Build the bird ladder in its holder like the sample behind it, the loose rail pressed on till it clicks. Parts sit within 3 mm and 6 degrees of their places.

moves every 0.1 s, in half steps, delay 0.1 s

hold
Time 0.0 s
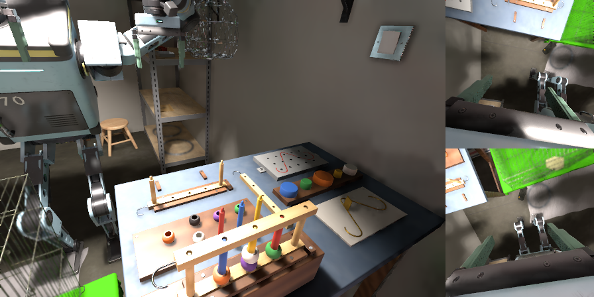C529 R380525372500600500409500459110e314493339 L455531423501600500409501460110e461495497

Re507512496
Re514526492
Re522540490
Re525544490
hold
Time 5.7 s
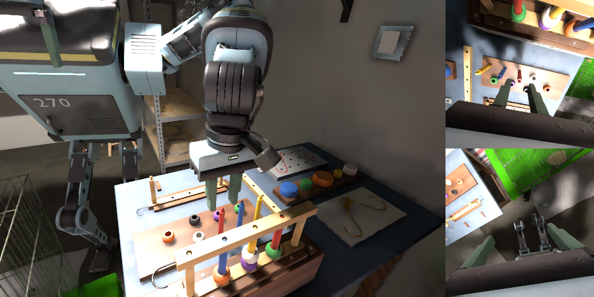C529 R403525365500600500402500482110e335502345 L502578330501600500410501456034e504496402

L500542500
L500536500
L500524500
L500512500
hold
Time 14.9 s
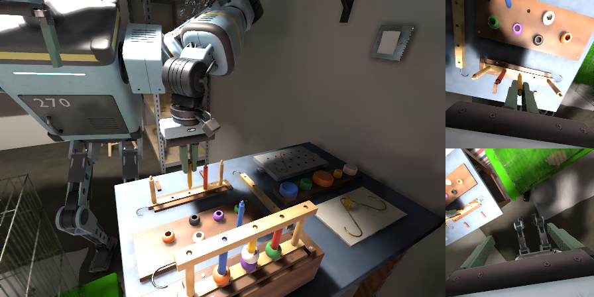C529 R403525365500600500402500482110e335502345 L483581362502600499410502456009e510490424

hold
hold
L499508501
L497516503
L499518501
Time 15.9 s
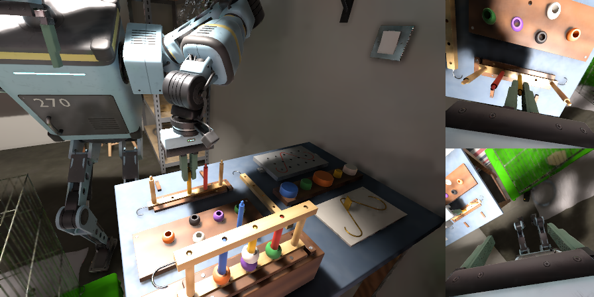C529 R403525365500600500402500482110e335502345 L482587362502600500410501456009e511492422

hold
L500502500501500501524
hold
L500500500500500500500
hold
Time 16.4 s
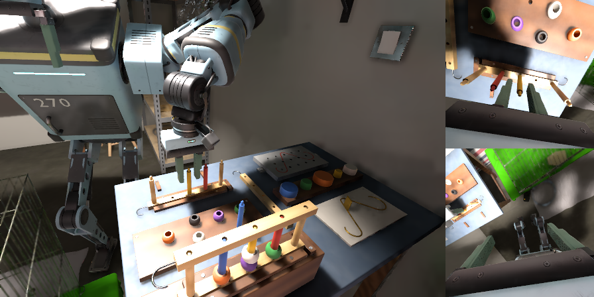C529 R403525365500600500402500482110e335502345 L482587362501600500410501456033e511492421

L500492497
L502482496
L508470482
L519462459
L535462441
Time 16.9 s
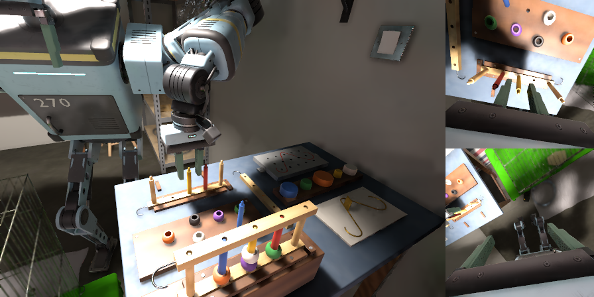C529 R403525365500600500402500482110e335502345 L483584361501600500410501456033e510491422

L555470434
L570480434
L581490437
L582498444
L575500451
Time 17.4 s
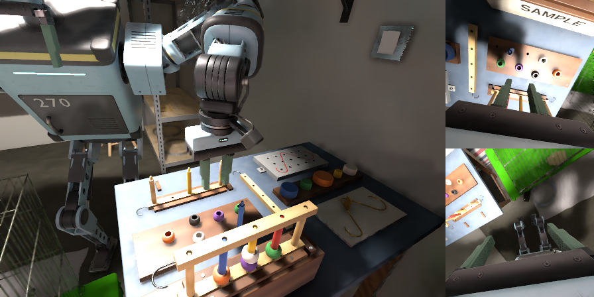C529 R403525365500600500402500482110e335502345 L501576342501600501410501456033e509494415

L558500462
L537500475
L520500486
L509500495
hold
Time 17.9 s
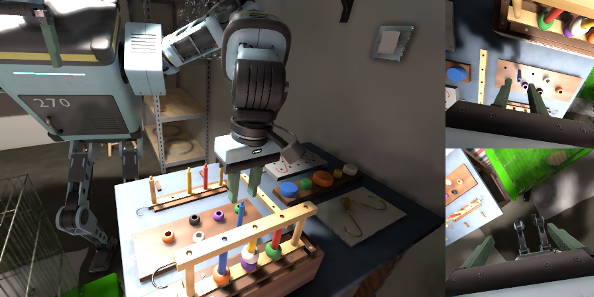C529 R403525365500600500402500482110e335502345 L512576335501600500410501456033e509498408

hold
L500512500
L500526500
L500540500
L500544500
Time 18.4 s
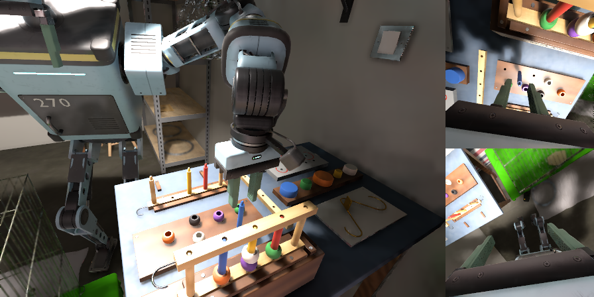C529 R403525365500600500402500482110e335502345 L513580335501600500410501456033e509499407

L500536500
L500524500
hold
hold
L500500500
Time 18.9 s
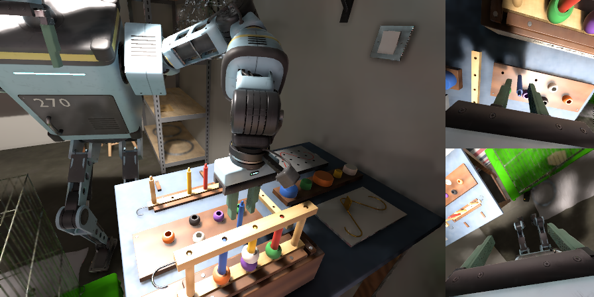C529 R403525365500600500402500482110e335502345 L513587335501600500410501456033e509502406

hold
L500500500500500500475
hold
hold
hold
L500498500
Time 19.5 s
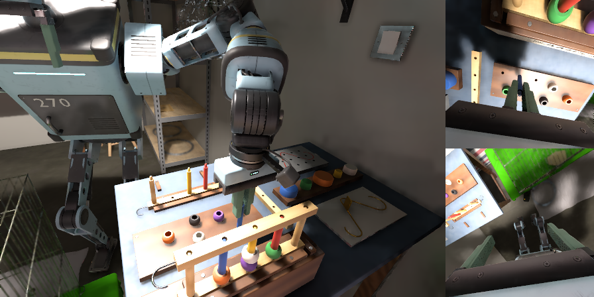C529 R403525365500600500402500482110e335502345 L513587335501600500410501456010e509502406

L500488500
L499474501
L490458504
L477448511e494468520
L453456526e494462528
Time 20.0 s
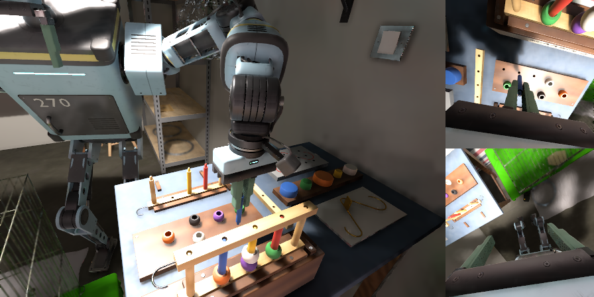C529 R403525365500600500402500482110e335502345 L511580335501600500410501456010e509500407

L428472541
L412490550
L408500551
L408504551
L410506550
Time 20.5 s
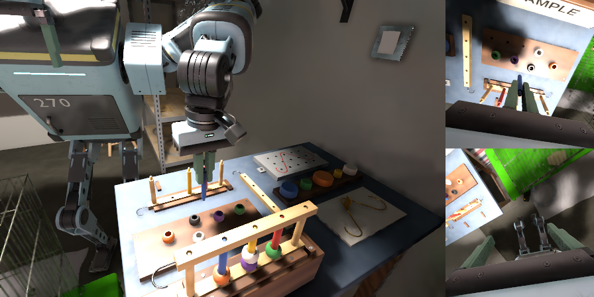C529 R403525365500600500402500482110e335502345 L490576347502600500410501456010e508491415

L417514546
L431524538
L458526523
L483524511e504512490
L496514504
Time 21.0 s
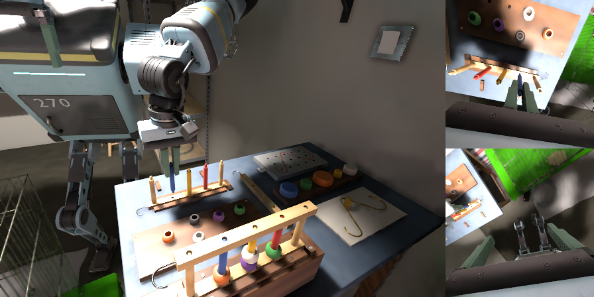C529 R403525365500600500402500482110e335502345 L473581357502600500410501456010e504486415

L500506500
hold
hold
L499508501
L497516503
L497518503
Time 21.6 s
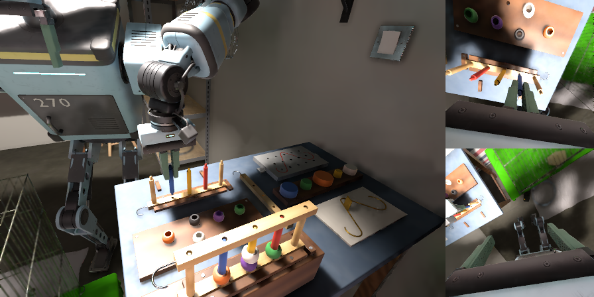C529 R403525365500600500402500482110e335502345 L472583357501600500410501456010e505488414

L499516501
L500516500
L500514500
L500508500
hold
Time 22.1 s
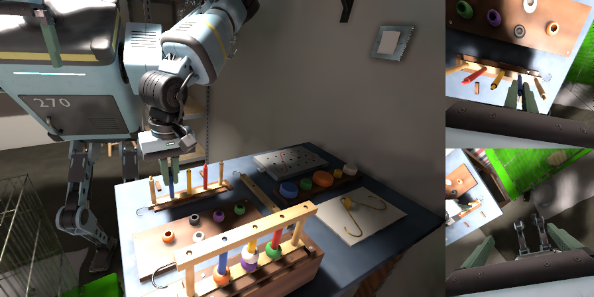C529 R403525365500600500402500482110e335502345 L472587357501600500410501456010e505489412

hold
L500500500500500500524
hold
hold
hold
